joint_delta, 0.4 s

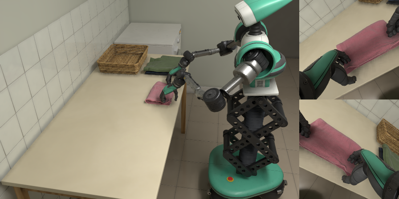R joints 39 43 -49 109 33 -71 54, 504 -130 31, -8 16 -98, 100 -1 -9, 54, tips 15 12 125, 21 81 125, 4 82 125, -12 82 122, -27 84 110. L joints 57 40 -71 106 34 -68 67, 506 66 31, -7 -14 -99, -100 4 7, 54, tips 15 -12 125, 21 -81 125, 4 -82 126, -13 -82 122, -28 -84 110. Torso joints 266. Base. Camera 250 1730 1046, 20 -83 -52, -98 -21 -4

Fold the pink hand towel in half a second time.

R500500500496504501498499t500501500i499500500m500499500r500500499l500500500 L500497499495503499498499t500500500i500500501m500502500r500501500l500501500 B484499501
